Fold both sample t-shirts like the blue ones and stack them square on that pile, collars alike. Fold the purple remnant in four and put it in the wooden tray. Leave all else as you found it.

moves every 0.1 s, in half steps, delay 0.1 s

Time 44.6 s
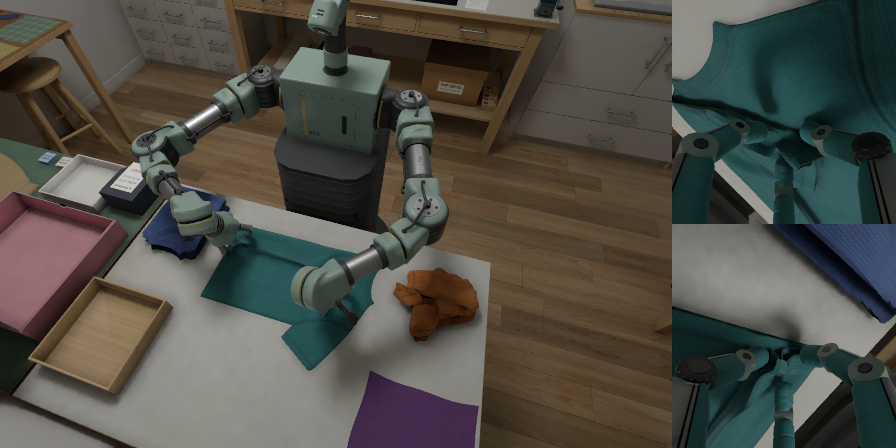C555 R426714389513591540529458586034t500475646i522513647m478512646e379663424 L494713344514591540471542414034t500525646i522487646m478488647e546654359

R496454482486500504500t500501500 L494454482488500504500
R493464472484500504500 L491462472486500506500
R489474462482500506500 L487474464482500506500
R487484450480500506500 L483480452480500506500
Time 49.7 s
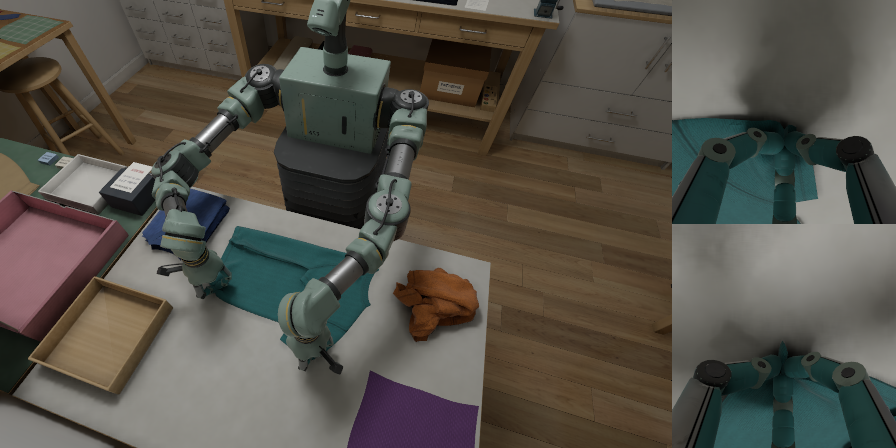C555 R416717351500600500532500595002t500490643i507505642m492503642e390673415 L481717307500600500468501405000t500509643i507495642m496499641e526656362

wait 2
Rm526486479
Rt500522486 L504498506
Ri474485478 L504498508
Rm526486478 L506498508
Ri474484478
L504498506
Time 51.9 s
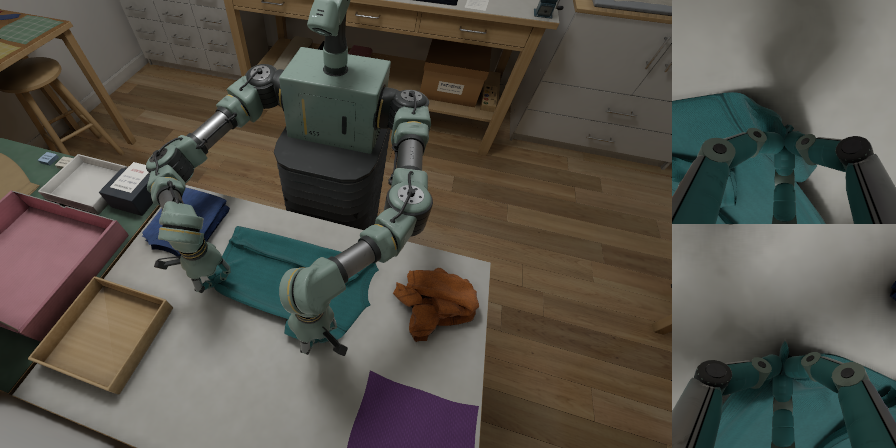C555 R416711353500600500532500595001t500490643i507505642m492503642e388669415 L484702313500600500468500405000t500509643i507495642m496499641e535647361

R504482520494500502500 L519452548494500502500
R506484522494500502500 L521452560494500502500
R506484524492500502500 L525456568494500502500e564494499
R509488526492500502500 L525464572492500504500e562500499
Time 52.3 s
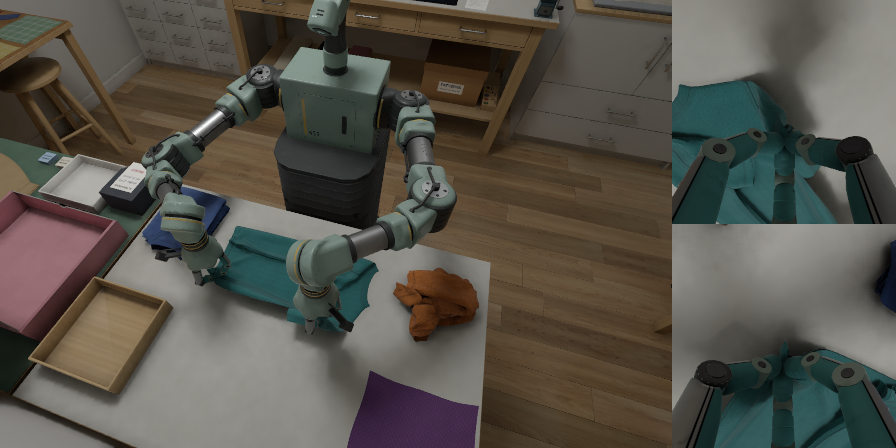C555 R417709356499600496532504595001t500490643i507505642m492503642e386667418 L487694321499600496468496405000t500509643i507495642m496498641e546643360

R509490526492500502500 L525472572492500504500
R509496526490500504500 L525486572490500504500
R506498524488500504500 L525494572488500504500i474516478
R506500524486500506500 L525504570486500504500
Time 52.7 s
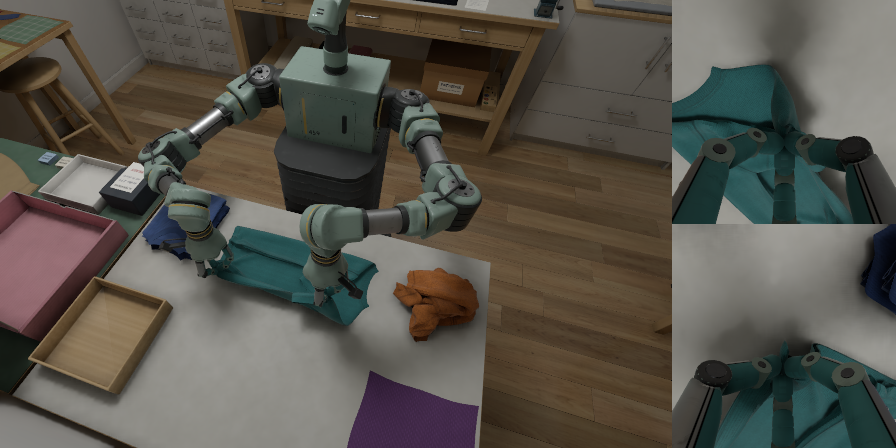C555 R418707360497599491532510594001t500490643i507505642m492503642e382667421 L491690333496599490468489406000t500509642i507495642m496498641e558643360

R506500524484500506500 L525510570486500504500
R508502522484500506500e490528518 L525514568486500504500m523513480
R506504522484500504500e490528518 L523516564486500506500
R506504520484500504500 L521518558486500506500
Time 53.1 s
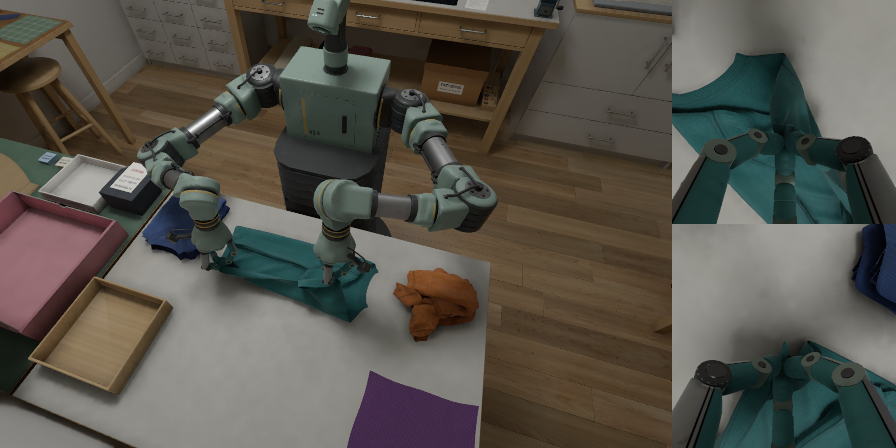C555 R419708363493598481531520593001t500490643i507505642m492503642e379670425 L495692345494598481469480407000t500509643i506495642m496499640e567646361

R504504518484500506500 L517522554488500504500
R504504516484500506500 L515524548488500504500
R506506516482500506500 L515530542488500504500
R506506514482500506500 L513536538488500504500
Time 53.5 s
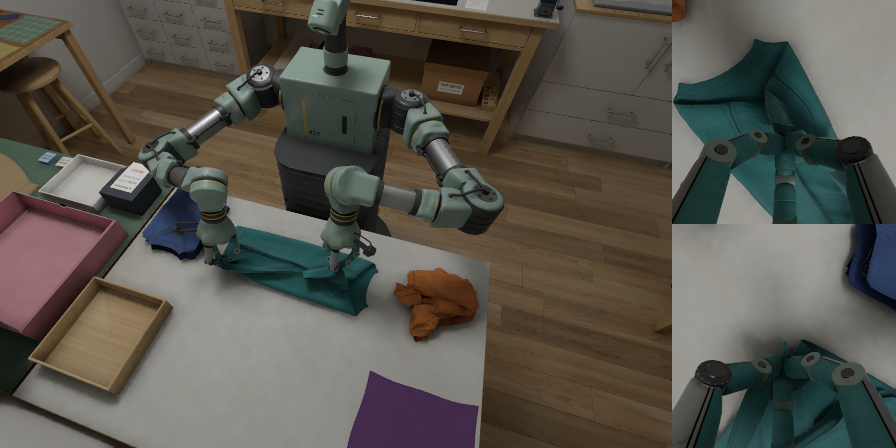C555 R420709366490595471530530590001t500490643i507505642m492503642e377673428 L498696354490596473470471409000t500509643i506495642m496499640e572650362

R504506514482500506500 L513538534488500502500
R504506512484500504500 L511538532490500502500
R502506510486500504500 L509538528490500502500
R504506508488500504500 L506538524492500504500
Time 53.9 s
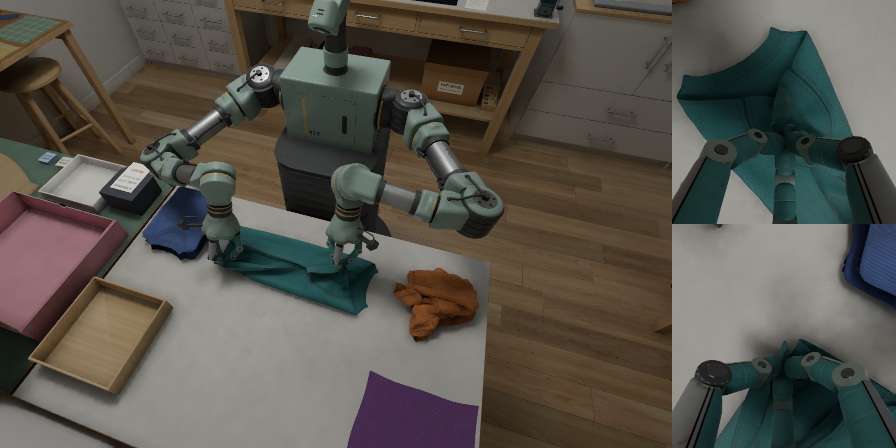C555 R420711368487591461529541587001t500490643i507505642m492503642e376677432 L500703359489593466470464412000t500509643i506495642m496499640e574654363

R502504508488500504500 L506536520492500504500
L506524512
hold
hold
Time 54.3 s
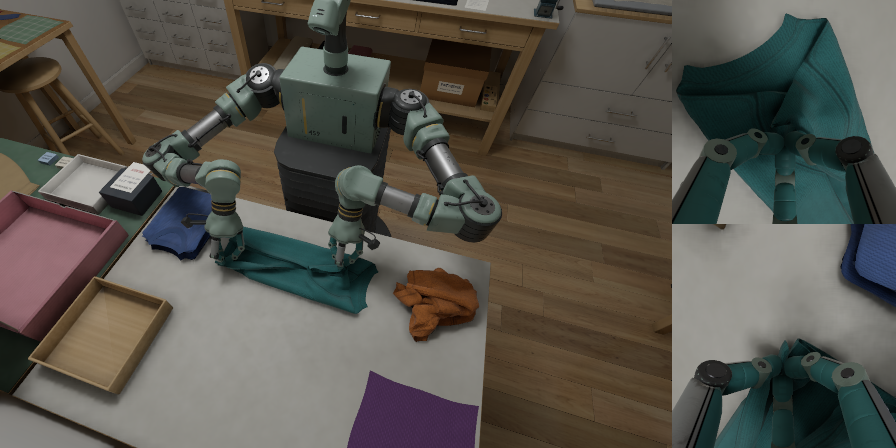C555 R421712368485588456528547584001t500490643i507505642m492503642e375680434 L501709362487592462471460413000t500509643i506495642m496499640e575659363

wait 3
L500496500
L498496498498500500500
hold
hold
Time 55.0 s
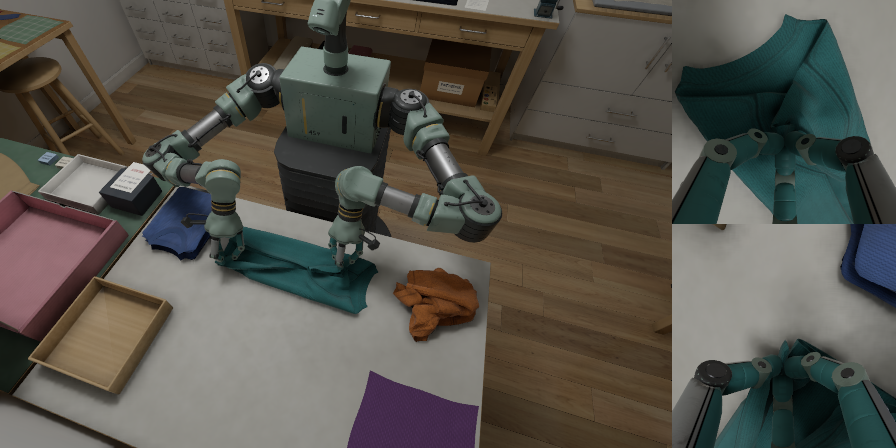C555 R420712368485589456528547584001t500490643i507505642m492503642e375680434 L501709362487591462471459413000t500509643i506495642m496499640e575659363

hold
hold
R502500500494500502500 L502500504
R500502498488500504500 L502502506
R500504496482500506500 L502504508
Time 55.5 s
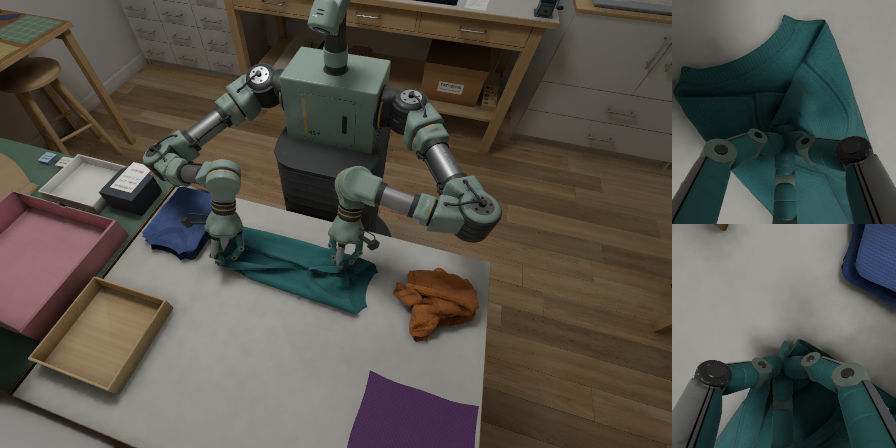C555 R420712368485588454528548583001t500490643i507505642m492503642e375680434 L501710362487591461471459413000t500509643i506495642m496499640e575659363

R498504494480500508500 L502504508
R498504494480500506500e508542516 L502502508
R498504494482500506500 L504502506
hold
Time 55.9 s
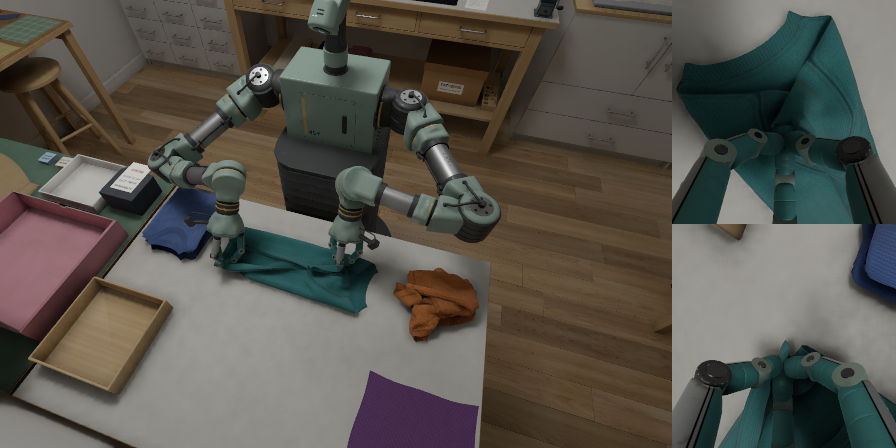C555 R420713366481581445526558577001t500490643i507505642m492503642e376685436 L501710363487591461471459413000t500509643i506495642m496499640e575659363

R500498500494500502500i474484478 L502500504t500480487i475515479m523512481
Rt500521486i475485479m525487479 Lt500481488i477515481m521511483
Rt500519488i477486482m523488482 Lt500483490i480513484m518509486
Rt500515492i482489487m518491488 Lt500488494i486509490m512506492
R500496502t500513493i484490489m516492489 L500496502t500491495i488508492m510504494
Rt500509495i489493493m511495493 Lt500495497i493505495m505502497
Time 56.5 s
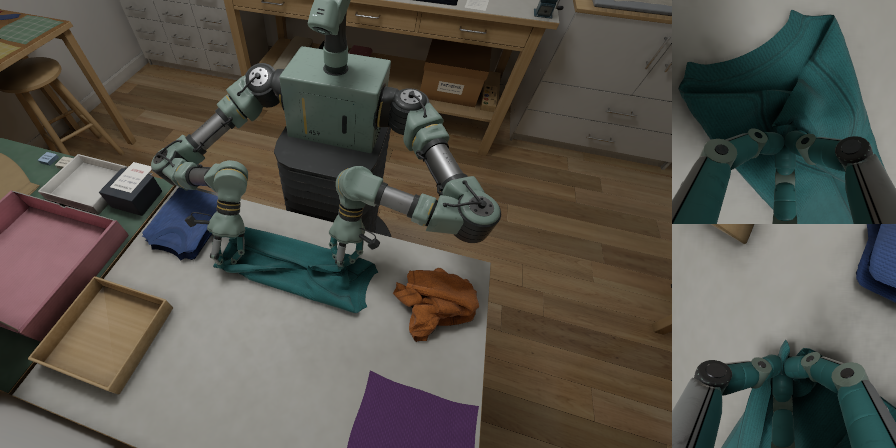C555 R420713366480579442525562575002t500490644i507505643m492503643e376689437 L501711363487591461471459413000t500510644i506495643m496499641e575660363

R502494502t500499500i500499500m501501500 Lt500502501i502500501m496496503
Rt500493503i508503504m494505504 Lt500507503i508497503m489492505
R502496502t500492503i509504504m493506504 Lt500508503i509496504m488492506
Ri509504504m493506504 Lt500506502
Rt500495500i506503501m494504501 Lt500505500i505497501m494497501
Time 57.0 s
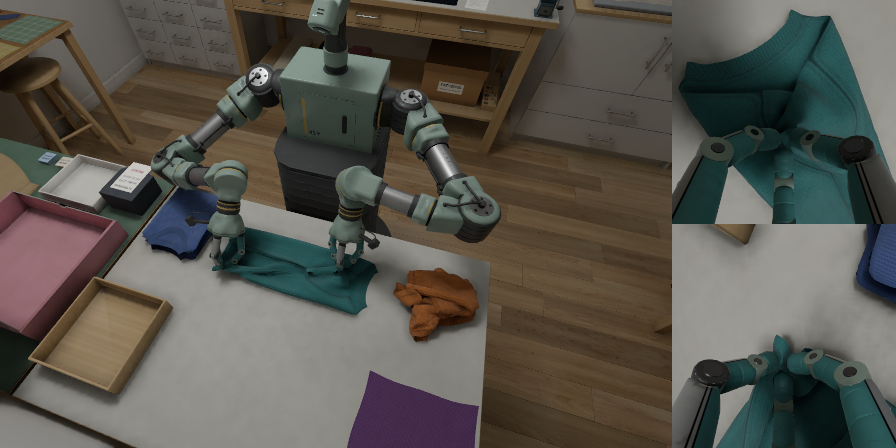C555 R420713366480579442525562575013t500484646i512507646m488507645e376688437 L501711363487591461471459413013t500516646i512493645m488493645e575660363

Ri503502500m497502500 Lt500503500m497498500
R500496502 L502496502
hold
Rt500498500i502502500m497501500 Lt500502500i503499500m498499500
R502496502 Lm498499500
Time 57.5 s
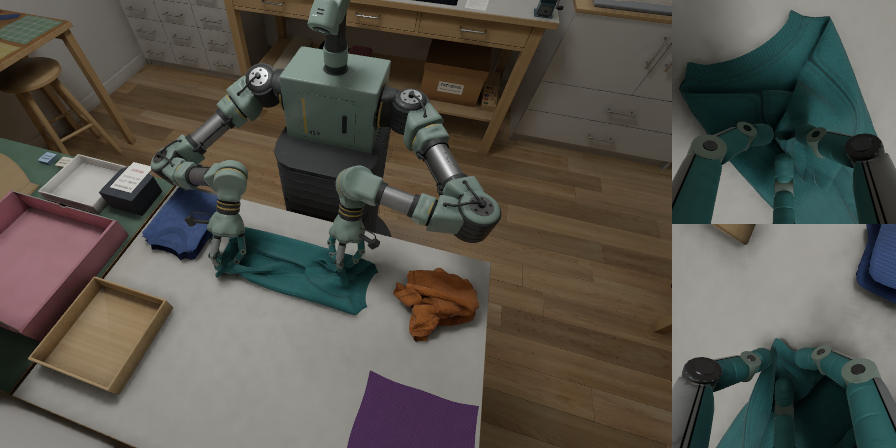C555 R420713366480579442525562575024t500479646i517510647m483510646e376688437 L501710363487591461471459413024t500520647i517490647m483490647e575659363

Ri502501500 Lt500502500i502499500
hold
Rt500497500i503501500m497502500 Lt500503500i502498500m497498500
hold
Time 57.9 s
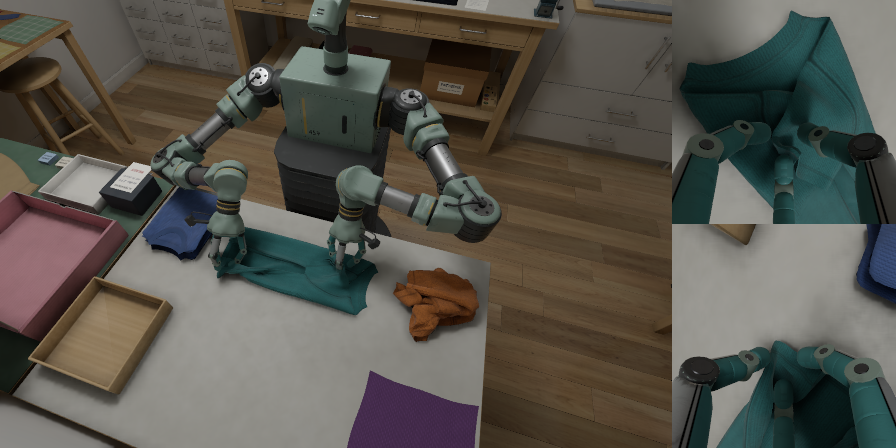C555 R420712366480579442525562575028t500478646i519511646m481511646e376688437 L501710363487591461471459413029t500523647i519489647m481489647e575659363

R500496502 Li502499500m498499500
Ri501501500 L500496502
R500494502
R502488504504500498500 L500490504504500498500
R504480506510500498500t500499500i501501500 L502482508510500496500t500501500i501499500m499499500
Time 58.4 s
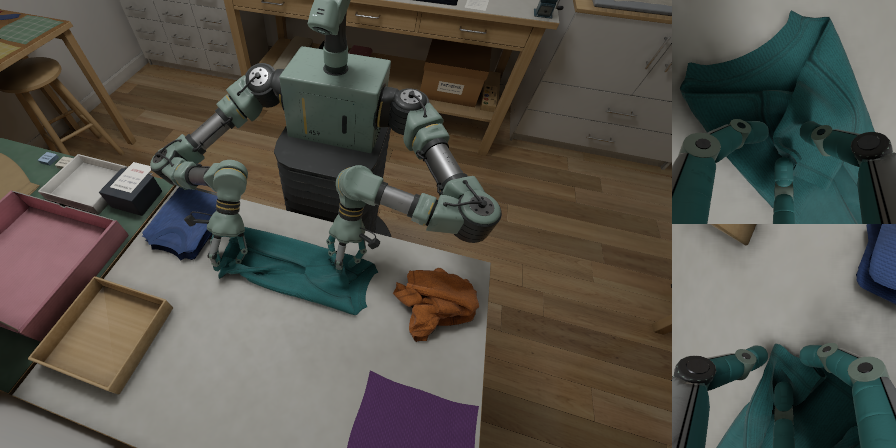C555 R420712366480579442525562575034t500475646i522512646m478512646e376688437 L501710363487591461471459413034t500525647i521488647m479488647e575659363

R504472508516500496500m499501500 L504474510514500496500
R504468508518500494500 L504468512518500494500t500501500i501499500m499499500
R502464510520500492500 L506468514518500494500t500501500
R502464510520500494500t500499500i501500500m499501500 L504466514518500494500t500501500i501500500m499500500
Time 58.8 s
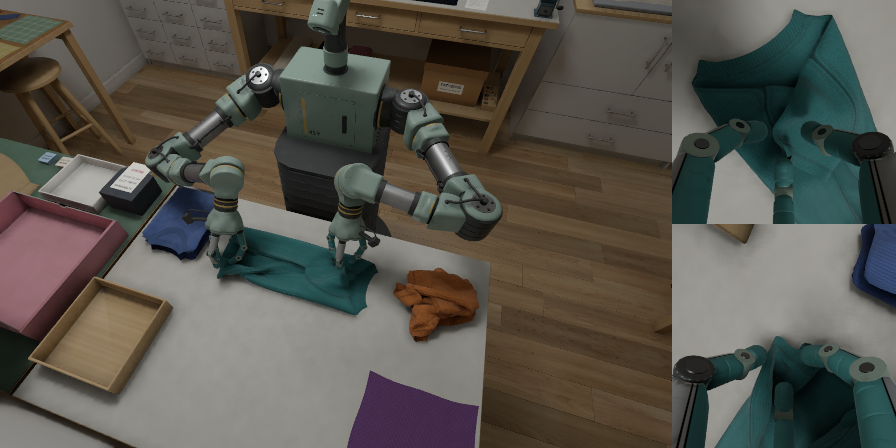C555 R420709367482583447526556579035t500474646i522513647m478513646e375682434 L502708364489594467470465411035t500526647i522487647m478487647e575657363

R502468510520500494500 L504470512516500494500
R504472508516500496500 L502474510514500496500i501500500
R504482506510500496500 L502484508510500498500
R502490504
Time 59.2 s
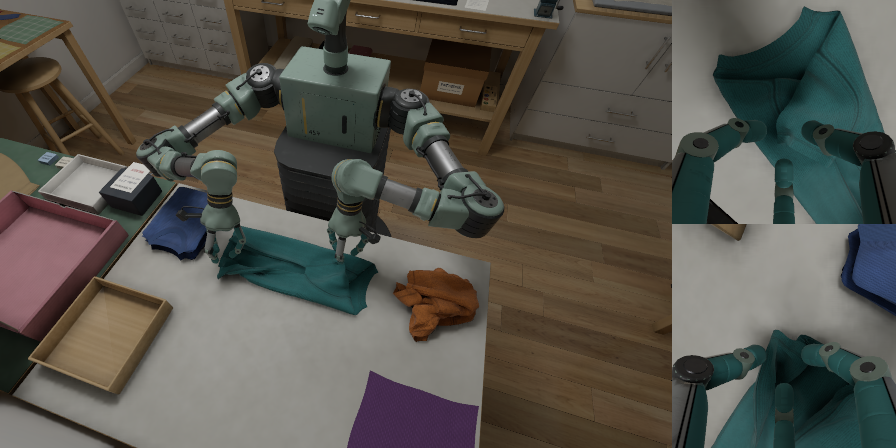C555 R420704368486590458528544585037t500473646i523513647m477514646e375673431 L503702367493597478469477408037t500527647i523487647m477487647e574653363

hold
hold
hold
R500498494506500498500
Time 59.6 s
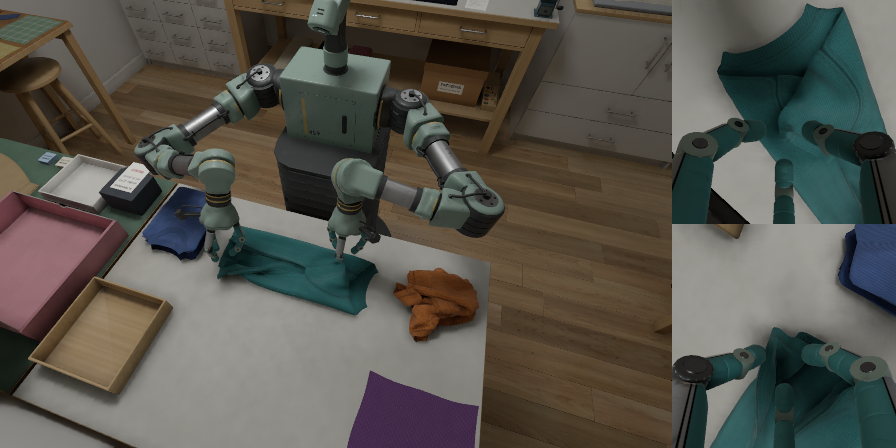C555 R421703369487591460529542586038t500473646i523513647m477514646e374671431 L503701367493598480469479407038t500527647i523487647m477487647e574653363

R500496488512500496500
R500496482520500494500
R500498480522500492500
R498500478526500491500
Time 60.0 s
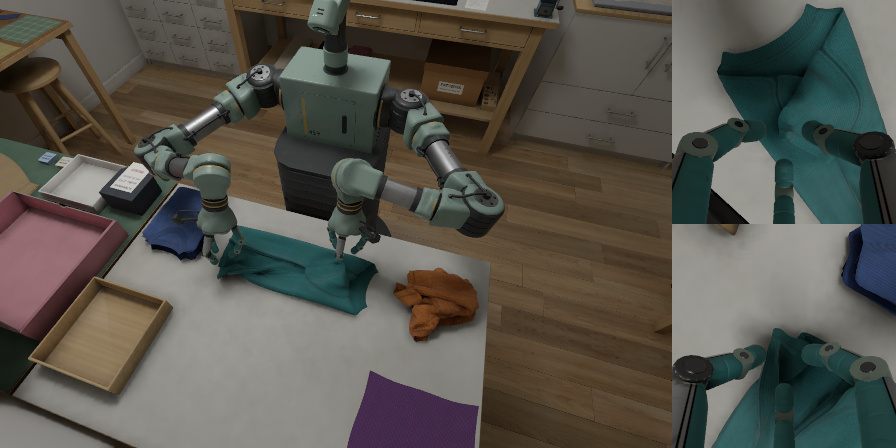C555 R420703367489594468530534589038t500473646i523513647m477514646e376670429 L503701367493598480469479407038t500527647i523487647m477487647e574653363

R498502478528500489500
R498502478530500489500
R498506480532500489500e533490461
R498508480532500489500
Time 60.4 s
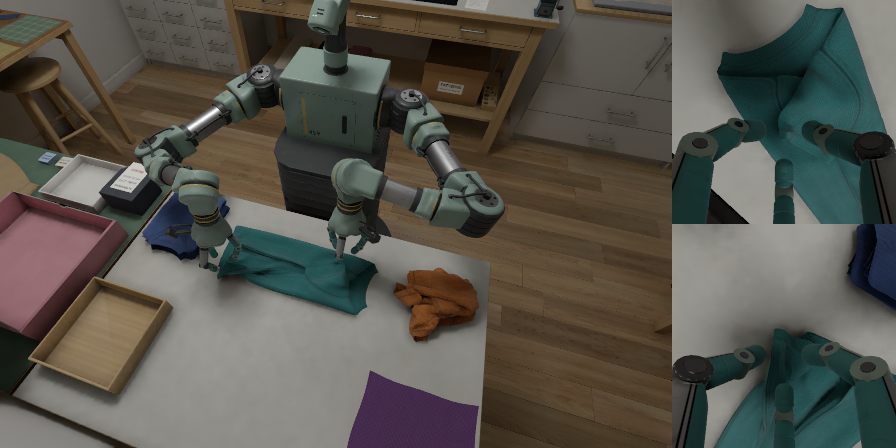C555 R420704363495599485532516594038t500473646i523513647m477514646e379666424 L503701367493598480469479407038t500527647i523487647m477487647e574653363

R498510482532500489500
R498512484532500489500
R498514488530500489500
R500524492528500491500
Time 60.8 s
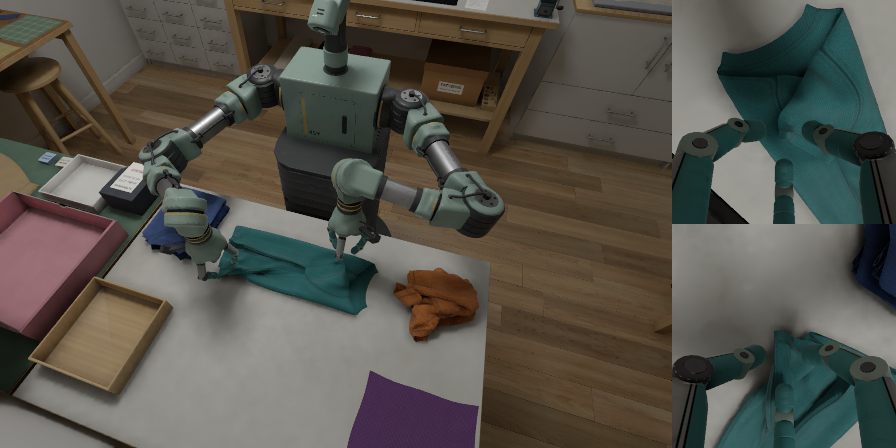C555 R420706360502600505532494595038t500473646i523513647m477514646e385664418 L503701367493598480469479407038t500527647i523487647m477487647e574653363

R500532494526500491500
R500536496522500494500
R498534496518500494500t500502500i498499500m502499500
R500522500512500496500t500505499i493496498m506496498
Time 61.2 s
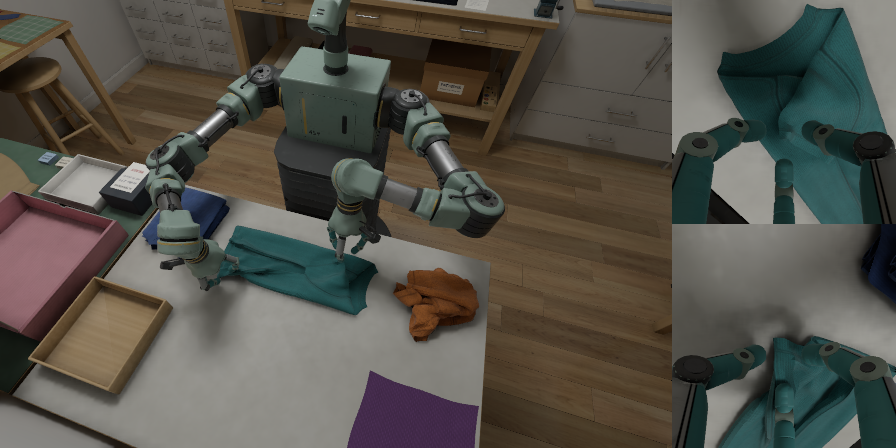C555 R420712359507598521531478592038t500473646i523513647m477514646e391664413 L503701367493598480469479407038t500527647i523487647m477487647e574653363

R502510504t500502500i497499500m502499500
R502502506t500504499i494497498m505497498
R502500506t500511496i486492493m514492494
R500500506t500503501i498499501m502499501
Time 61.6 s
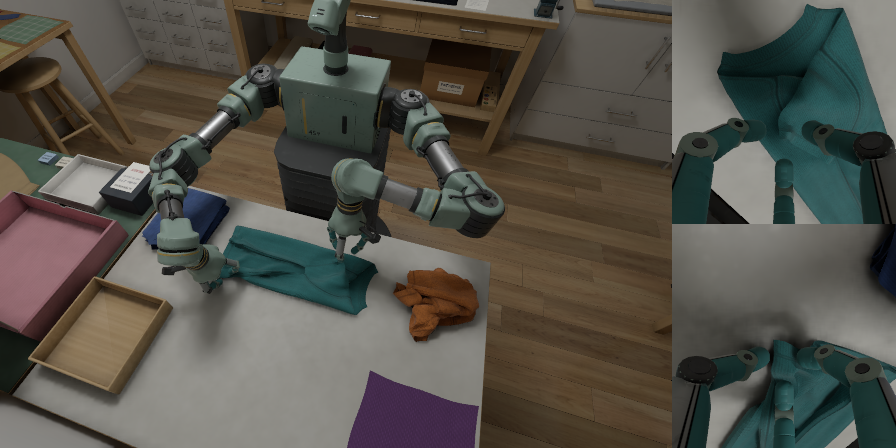C555 R420715359508596525531474591026t500478645i517510645m482511645e393665411 L503701367493598480469479407038t500527647i523487647m477487647e574653363

Rt500501502i501500503m499500503
R500500506t500499503i504502504m497501504
Rt500510496i488493494m512493494
R502500506t500522488i473485481m527485482
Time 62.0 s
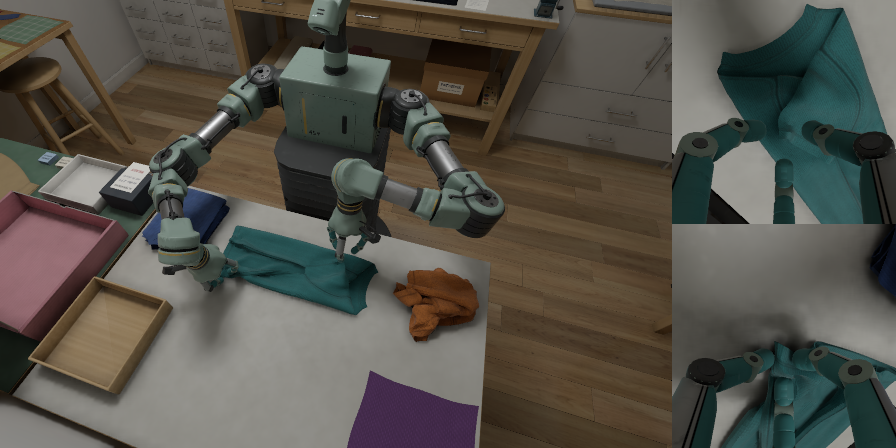C555 R420715359508597525531474592019t500482647i515509646m485509646e393666412 L503701367493598480469479407038t500527647i523487647m477487647e574653363

Rt500527483i467481473m532481473
R502500506i473485477m527485477
hold
R500500506
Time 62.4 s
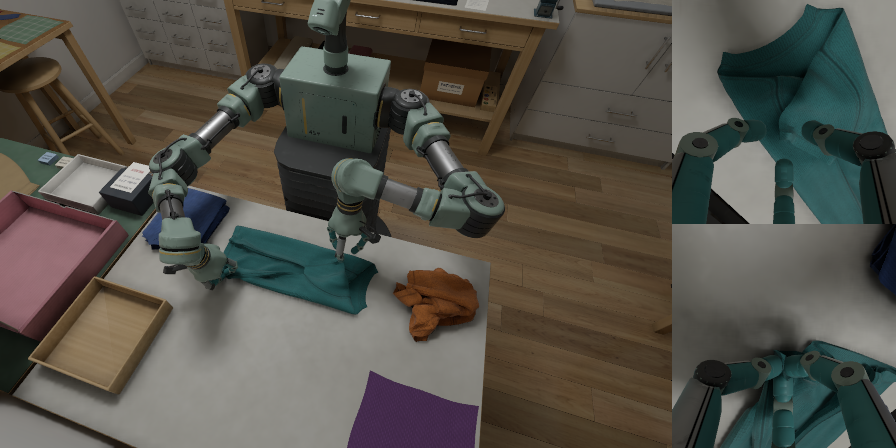C555 R420715360508597525531474591001t500491643i507504642m492504642e392666412 L503701367493598480469479407038t500527647i523487647m477487647e574653363

R500498506
R502498506
R502498506
hold
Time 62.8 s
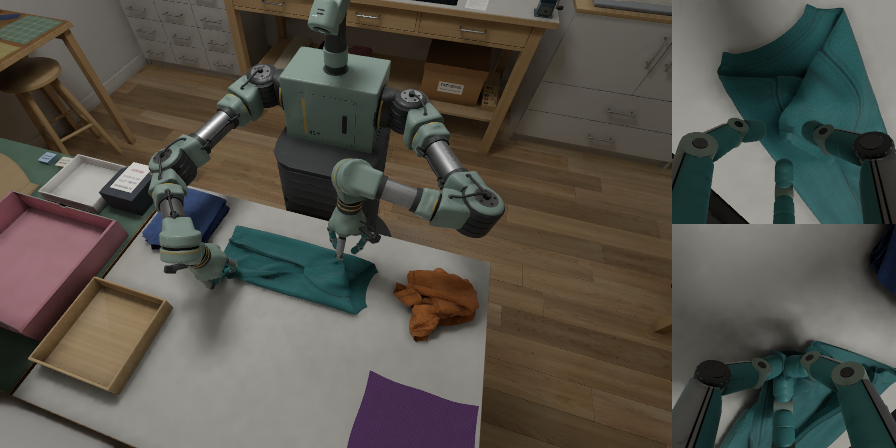C555 R420716361508597525531474592001t500491643i507504642m492504642e392666412 L503701367493598480469479407038t500527647i523487647m477487647e574653363

hold
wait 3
R498488498496500500500
R496478496494500502500
R492468492490500504500
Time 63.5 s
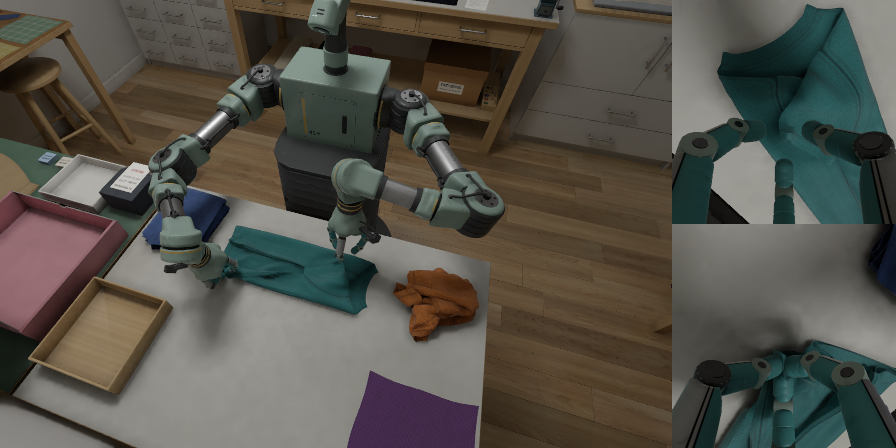C555 R420716361508597525531474592001t500491643i507504642m492504642e392666412 L503701367493598480469479407038t500527647i523487647m477487647e574653363

R492464490490500504500
R488464486488500504500
R488464484486500504500
R486468484484500504500
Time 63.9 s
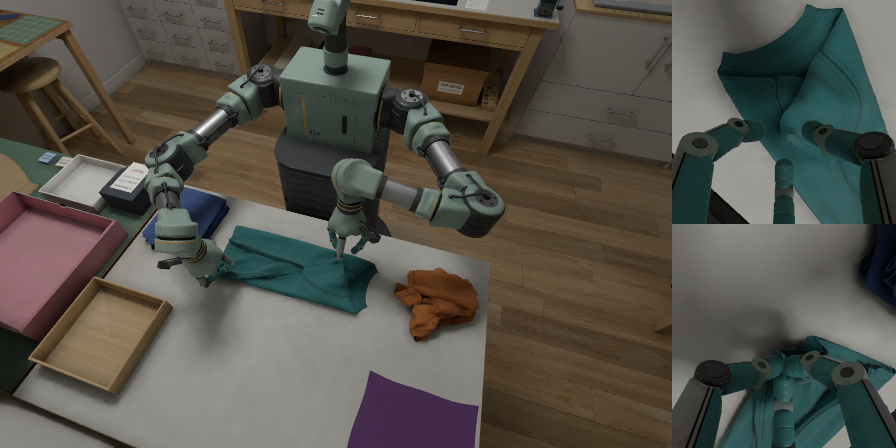C555 R418709358505598518531481593001t500491643i507504642m492504642e391663413 L503701367493598480469479407038t500527647i523487647m477487647e574653363

R486472486484500506500
R486476488482500506500
R486480488482500506500
R486486490484500504500
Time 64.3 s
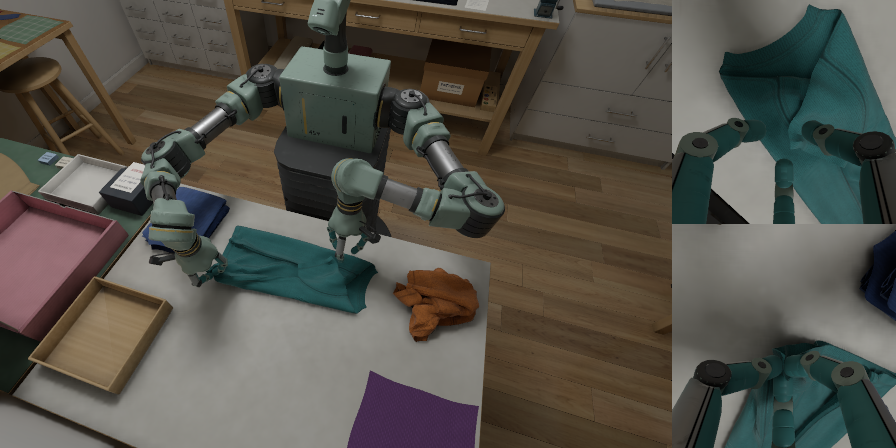C555 R416705354502600507532492595001t500491643i507504642m492504642e389661414 L503701367493598480469479407038t500527647i523487647m477487647e574653363

R488490492486500504500
hold
hold
R500496502
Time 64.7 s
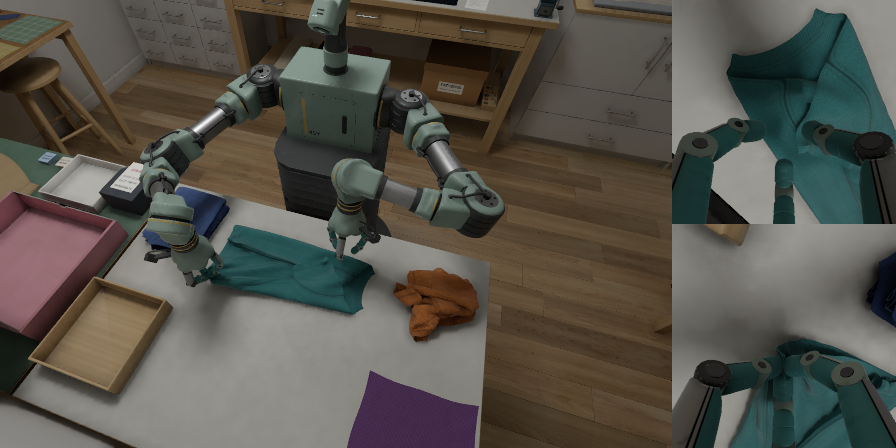C555 R414704353500600500532500595001t500491643i507504642m492504642e387663416 L503701367493598480469479407038t500527647i523487647m477487647e574653363

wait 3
R506500512496500502500
R510504524492500502500
R515508534488500504500e480528522
R515508540486500504500
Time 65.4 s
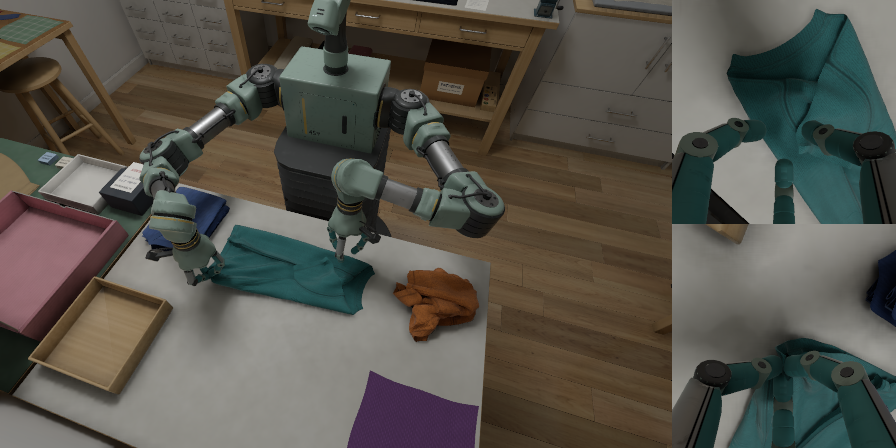C555 R415704354499600498531502595001t500491643i507503642m492504642e386663417 L503701367493598480469479407038t500527647i523487647m477487647e574653363

R517508540484500506500
R515508540480502506500
R517508540476500506500
R517508540474500509500
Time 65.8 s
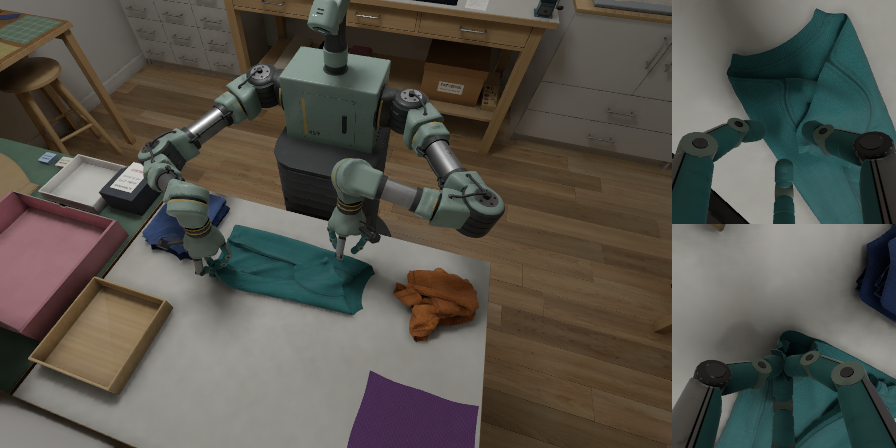C555 R417706360495599488531513594001t500490643i507503642m492504642e381668423 L503701367493598480469479407038t500527647i523487647m477487647e574653363

R515508538474500509500
R515510536476500508500
R513512532476500508500
R511514530476500508500
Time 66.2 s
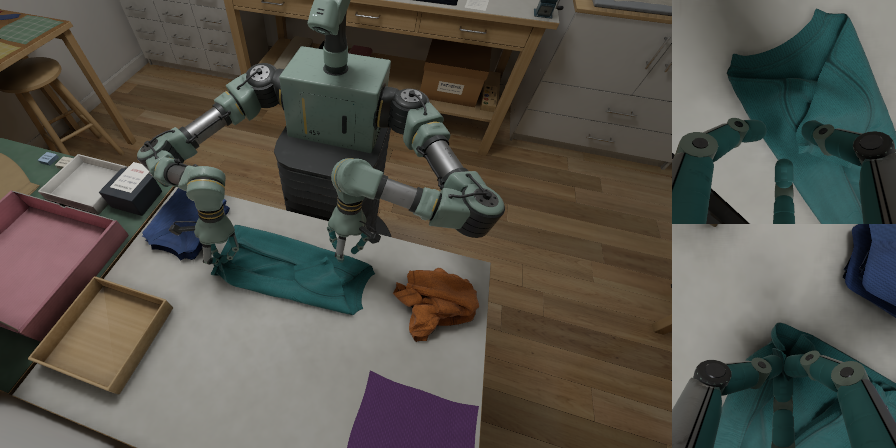C555 R419708366491596472530529591001t500490643i507503642m492503642e376673429 L503701367493598480469479407038t500527647i523487647m477487647e574653363

R509516526478500508500
R506516524480500506500
R506514520482500506500
R506512516484500506500
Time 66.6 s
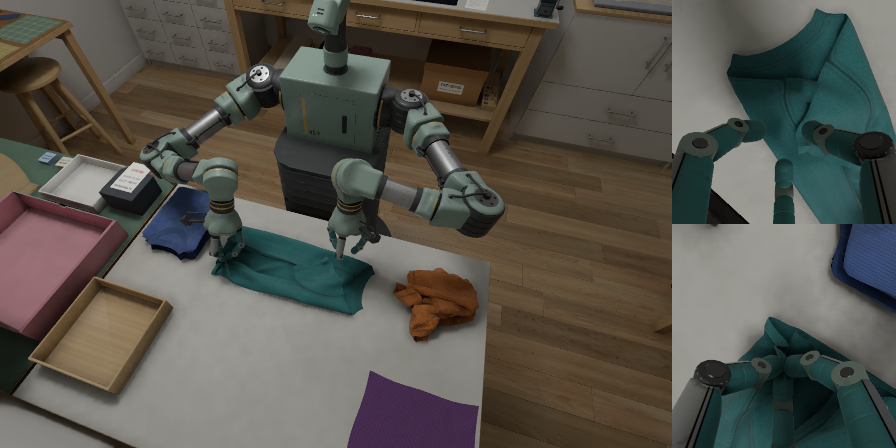C555 R421711371486590459529543586001t500490643i507503642m492503642e374678434 L503701367493598480469479407038t500527647i523487647m477487647e574653363

R504506510490500504500
R502502506
R500498502498500500500
hold
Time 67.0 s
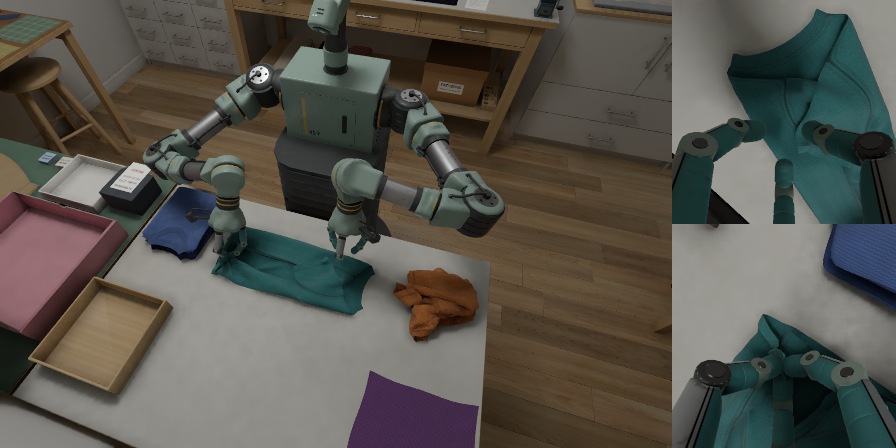C555 R421713372484587453527550582001t500490643i507503642m492503642e374681436 L503701367493598480469479407038t500527647i523487647m477487647e574653363

hold
R502498508e504510500
R504498514
R506500518
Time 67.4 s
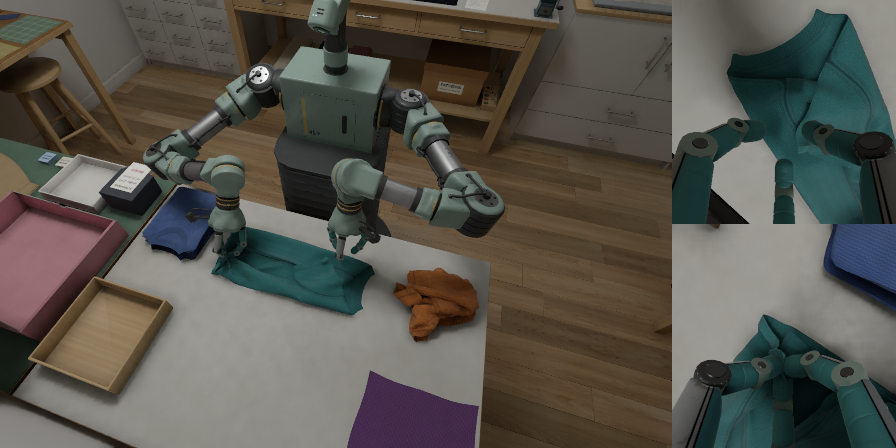C555 R421713372484587453528550582001t500490643i507503642m492503642e374682436 L503701367493598480469479407038t500527647i523487647m477487647e574653363

R504498520
R504498520
R504498518
R504498512
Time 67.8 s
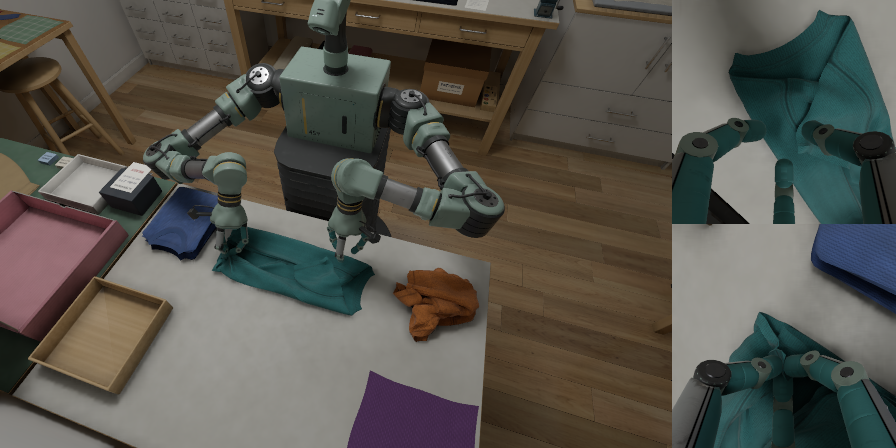C555 R422713375484586452528550582001t500490643i507503642m492503642e373682437 L503701367493598480469479407038t500527647i523487647m477487647e574653363

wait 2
Rt500519488i475487480m525487480
Rt500515491i479489485m521489485
R502496504t500514492i481490486m519490486
Rt500509496i486493492m514493492
Rt500498501i499501500m501501500
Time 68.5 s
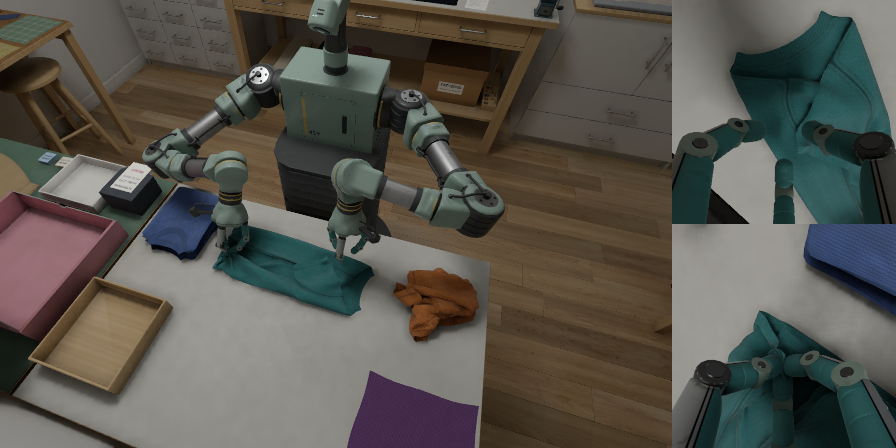C555 R422713377484587453528550582002t500490643i507503642m492503642e373681437 L503701367493598480469479407038t500527647i523487647m477487647e574653363

Rt500491503i509506504m492506504
Rt500490503i510507504m490507504
Rt500491502i510507503m490507503
Rt500497501i504503501m495503501
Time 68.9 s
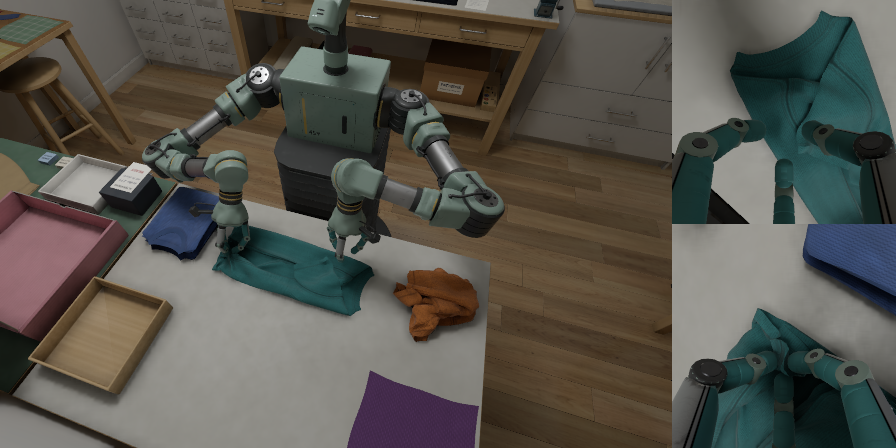C555 R422713377484587453528550582016t500483646i514508646m487508646e373681437 L503701367493598480469479407038t500527647i523487647m477487647e574653363

Rm499501500
Rt500498500i502501500m499501500
hold
R502496502t500496500i504502500m497502500
Rm497501500
hold
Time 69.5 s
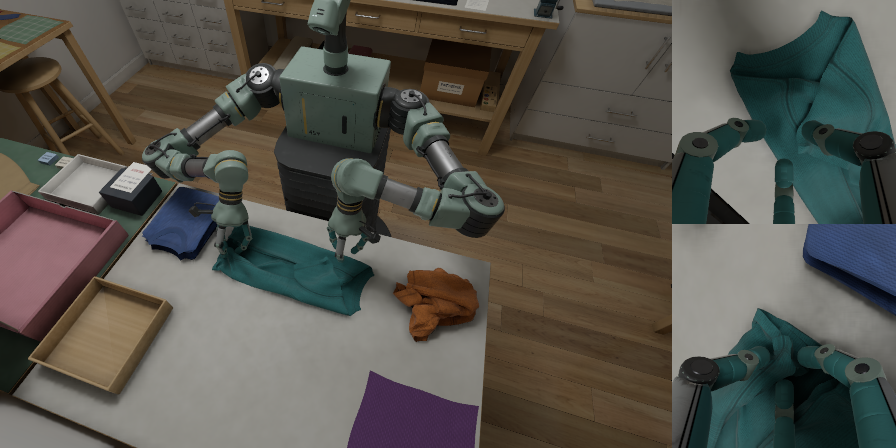C555 R422713377484587453528550582031t500476647i520512647m480512647e373681437 L503701367493598480469479407038t500527647i523487647m477487647e574653363

hold
R502494504t500499500m499501500
R504482512508504496500
R506470520516506492500t500498500i502501500m498501500
R509458526524510488500 L502496502
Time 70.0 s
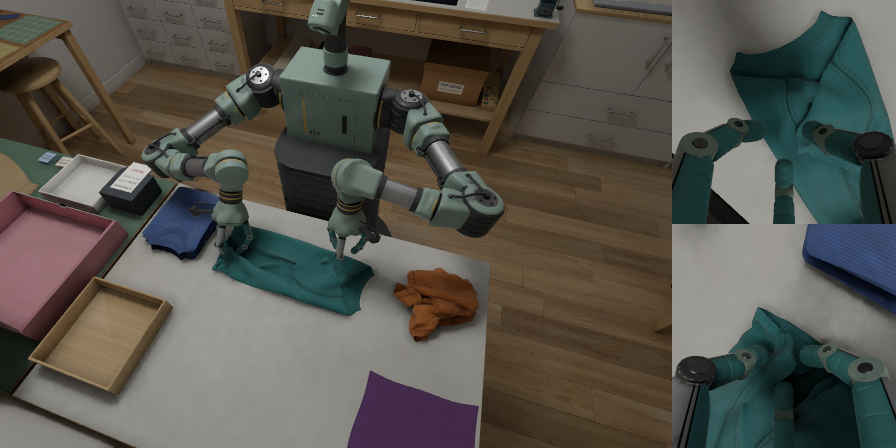C555 R423712377484587454528549582034t500475647i522512647m478513647e373680437 L503701367493598480469479407038t500527647i523487647m477487647e574653363

R511454528528514485500
R511452528528522483500
R511454526526528483500
R508456524524534484500 L500498502
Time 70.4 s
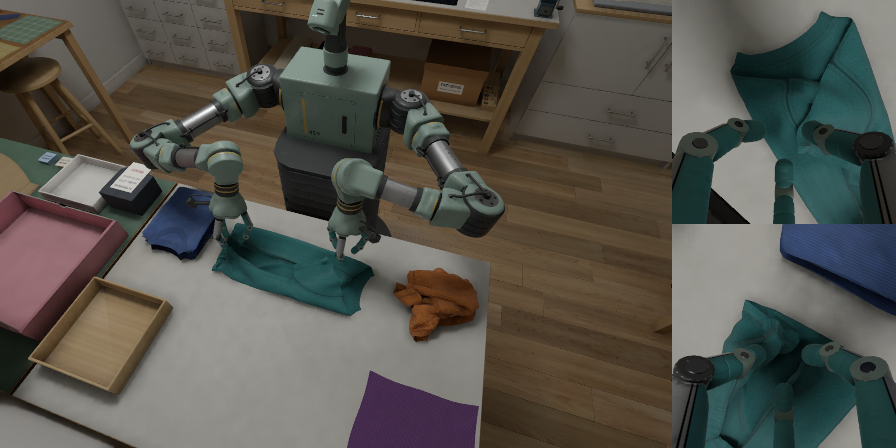C555 R424705382488594469539533586038t500473647i523513647m477513647e372667434 L503701367493598480469479407038t500527647i523487647m477487647e574653363

R506458522522538486500
R504462520520540486500
R504466518520540488500
R502472514520536488500
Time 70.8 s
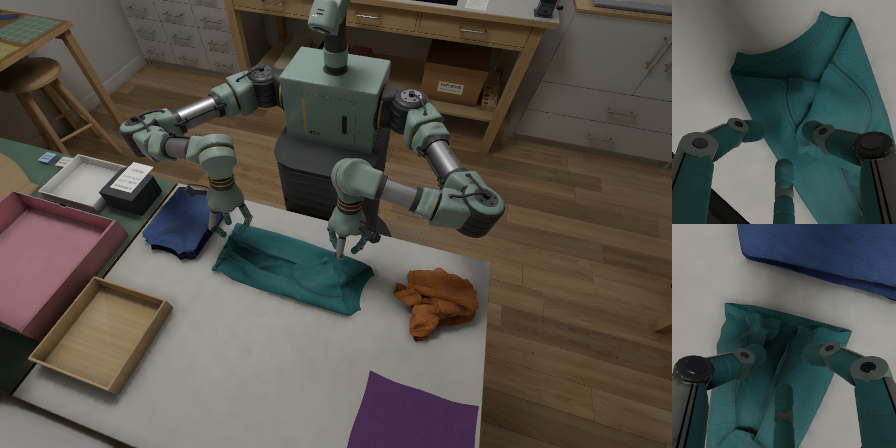C555 R425698386492598484560517578038t500473647i523513647m477513647e372655432 L503701367493598480469479407038t500527647i523487647m477487647e574653363

R502476510518534488500
R500482506516530490500
R500486504512524492500
R500492502508516496500
